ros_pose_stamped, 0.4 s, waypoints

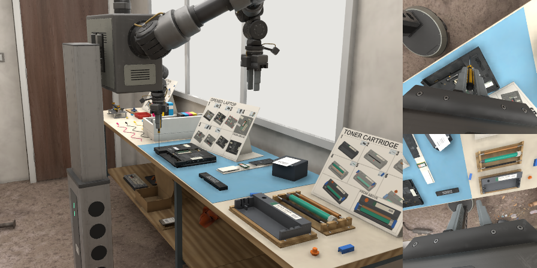R 449 -290 1242, 0 0 -100, -1 -100 0, 30. L 367 423 959, 0 0 -100, 73 69 0, 14. Base. Camera -498 -1609 1457, 47 85 -24, 88 -48 0
right_pose: {position: {x: 0.4494, y: -0.2903, z: 1.2419}, orientation: {x: 1.000, y: -0.003, z: 0.001, w: 0.001}}
right_gripper: {position: 0.0299}
left_pose: {position: {x: 0.3669, y: 0.4227, z: 0.9594}, orientation: {x: 0.395, y: 0.919, z: 0.001, w: 0.000}}
left_gripper: {position: 0.0136}
base: {forward: 0.0000, left: 0.0000, turn_left: 0.000}

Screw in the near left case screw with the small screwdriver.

right_pose: {position: {x: 0.4492, y: -0.2906, z: 1.2415}, orientation: {x: 1.000, y: -0.003, z: 0.001, w: 0.000}}
left_pose: {position: {x: 0.3678, y: 0.4244, z: 0.9564}, orientation: {x: 0.030, y: 1.000, z: 0.001, w: -0.001}}
left_gripper: {position: 0.0000}
